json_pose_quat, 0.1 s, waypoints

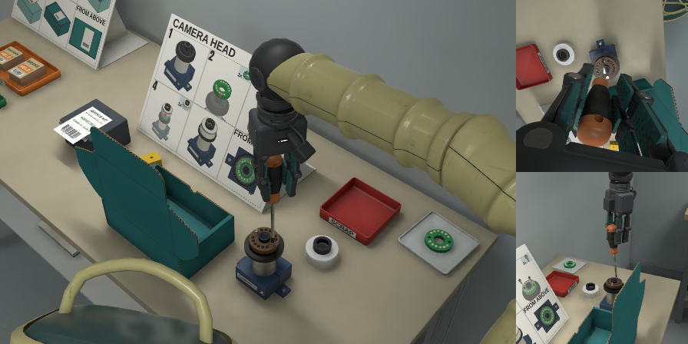R 597 178 1067, 1 0 -100, -75 66 -1, 31. Camera -58 -207 1832, 60 39 -70, 54 -84 1
{"arm": {"position": [0.597, 0.178, 1.067], "rotation": [0.006, -0.410, 0.912, -0.001], "gripper": 0.031}}

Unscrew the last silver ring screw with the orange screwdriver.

{"arm": {"position": [0.597, 0.177, 1.062], "rotation": [-0.001, -0.710, 0.704, -0.001], "gripper": 0.022}}
